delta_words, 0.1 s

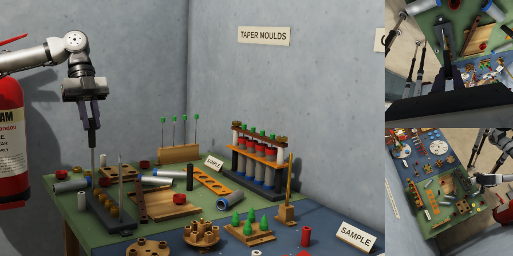R -246 240 1037, 27 85 -46, 87 0 50, 17. Base. Camera 1237, 1 23 97, 100 -3 0

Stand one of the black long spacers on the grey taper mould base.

R down 37 tipaway 0 close 9
